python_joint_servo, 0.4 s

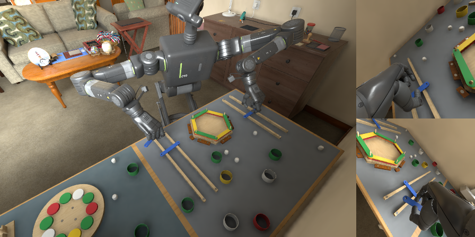R joints 83 83 -57 122 95 -64 -4, 459 -298 64, 0 -1 -100, 74 67 0, 4, tips 17 33 107, 18 59 108, 7 44 65, -10 42 58, -22 41 52. L joints 142 52 -124 142 63 -77 104, 435 199 48, 0 0 -100, -98 -22 0, 13, tips 18 -27 107, 17 -67 108, 6 -43 74, -10 -40 66, -22 -39 59. Torso joints 118. Base. Camera 940 -333 637, -68 20 -70, 31 95 -3
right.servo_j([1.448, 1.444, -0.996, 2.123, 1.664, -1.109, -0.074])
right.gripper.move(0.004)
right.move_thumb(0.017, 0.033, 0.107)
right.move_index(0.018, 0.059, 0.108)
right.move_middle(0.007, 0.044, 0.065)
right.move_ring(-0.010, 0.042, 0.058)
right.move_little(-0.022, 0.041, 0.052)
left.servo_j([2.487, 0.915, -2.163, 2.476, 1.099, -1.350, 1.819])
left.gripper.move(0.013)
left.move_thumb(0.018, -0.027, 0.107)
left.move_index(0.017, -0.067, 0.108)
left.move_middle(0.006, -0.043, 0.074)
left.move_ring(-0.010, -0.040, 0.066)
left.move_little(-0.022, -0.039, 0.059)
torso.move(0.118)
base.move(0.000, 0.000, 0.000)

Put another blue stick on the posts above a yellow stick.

right.servo_j([1.557, 1.202, -1.025, 2.213, 1.702, -1.209, -0.078])
right.gripper.move(0.000)
right.move_thumb(0.017, 0.036, 0.105)
right.move_index(0.018, 0.055, 0.107)
right.move_ring(-0.010, 0.041, 0.059)
right.move_little(-0.021, 0.041, 0.052)
left.servo_j([2.467, 0.992, -2.173, 2.501, 1.067, -1.410, 1.845])
left.move_thumb(0.018, -0.027, 0.106)
left.move_index(0.018, -0.067, 0.108)
left.move_middle(0.006, -0.044, 0.073)
left.move_ring(-0.010, -0.040, 0.065)
